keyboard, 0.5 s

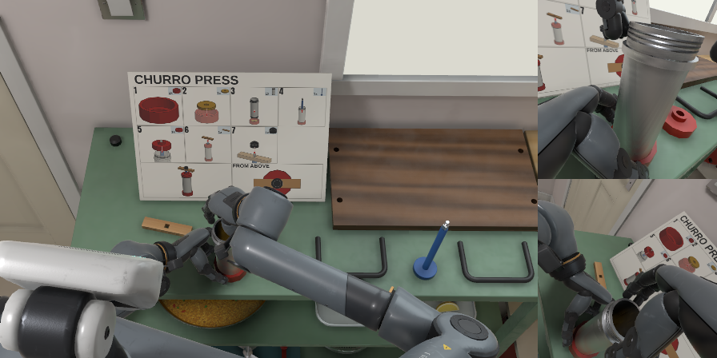R -74 1060 579, 1 100 0, -60 1 80, 68, tips 17 4 124, 27 89 125, 6 89 125, -13 40 65. L -82 1198 581, 70 69 -18, -26 0 -97, 64, tips 17 -7 124, 27 -87 124, 6 -88 125, -14 -43 56. Base. Camera 1223, 0 84 55, 100 0 0

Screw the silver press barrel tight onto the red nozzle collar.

R> q52 L> x15 thumb 0 -4 -1 index 0 2 0 middle 0 1 0
